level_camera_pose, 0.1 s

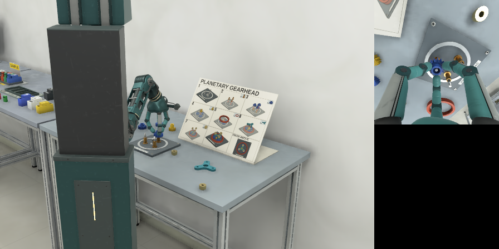R -124 678 1799, 0 100 0, -74 0 -68, 27, tips 0 -20 153, 20 11 153, -20 11 153. Base. Camera 745, 0 34 94, 100 -1 0
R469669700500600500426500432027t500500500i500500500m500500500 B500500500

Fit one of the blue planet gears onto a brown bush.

R469672700500600500426500432012t500510496i487493494m512493494
